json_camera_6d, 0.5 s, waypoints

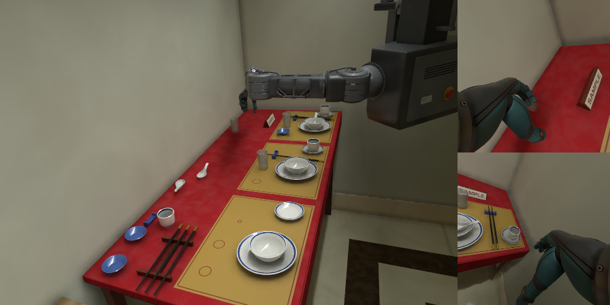R 718 -340 1657, 11 89 44, -38 -37 85, 96, tips 15 -12 123, 21 106 124, 4 106 125, -13 107 122. L 115 -230 1670, 17 91 37, 60 20 -77, 60, tips 15 -9 125, 23 -84 126, 6 -84 125, -10 -40 66. Base. Camera 1435, -11 -89 -44
{"right": {"position": [0.718, -0.340, 1.657], "rotation": [-0.920, 0.257, -0.298, -0.378, -0.369, 0.849], "gripper": 0.096, "thumb": [0.015, -0.012, 0.123], "index": [0.021, 0.106, 0.124], "middle": [0.004, 0.106, 0.125], "ring": [-0.013, 0.107, 0.122]}, "left": {"position": [0.115, -0.230, 1.670], "rotation": [0.781, -0.354, 0.515, 0.601, 0.202, -0.773], "gripper": 0.060, "thumb": [0.015, -0.009, 0.125], "index": [0.023, -0.084, 0.126], "middle": [0.006, -0.084, 0.125], "ring": [-0.010, -0.040, 0.066]}, "base": [0.000, 0.000, 0.000]}

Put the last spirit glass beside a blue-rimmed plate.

{"right": {"position": [0.718, -0.339, 1.657], "rotation": [-0.920, 0.257, -0.297, -0.378, -0.369, 0.849], "gripper": 0.096, "thumb": [0.015, -0.012, 0.123], "index": [0.021, 0.106, 0.124], "middle": [0.004, 0.106, 0.125], "ring": [-0.013, 0.107, 0.122]}, "left": {"position": [0.036, -0.219, 1.723], "rotation": [0.780, -0.353, 0.517, 0.615, 0.279, -0.737], "gripper": 0.060, "thumb": [0.015, -0.009, 0.125], "index": [0.023, -0.084, 0.125], "middle": [0.006, -0.084, 0.126], "ring": [-0.009, -0.040, 0.066]}, "base": [0.000, 0.000, 0.001]}
